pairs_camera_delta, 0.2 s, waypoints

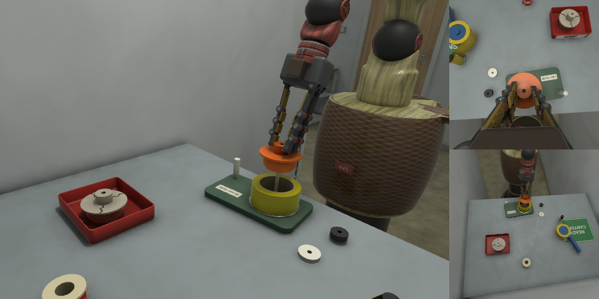R 126 -20 666, -29 95 14, -70 -31 64, 32. Base. Camera 396, 6 -93 -37

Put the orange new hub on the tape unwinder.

position x=+0 y=-1 z=+0 rotation rx=-0.1 ry=+0.6 rz=+0.6 grip=-10 | base forward=+1 left=+0 turn_left=+0.0
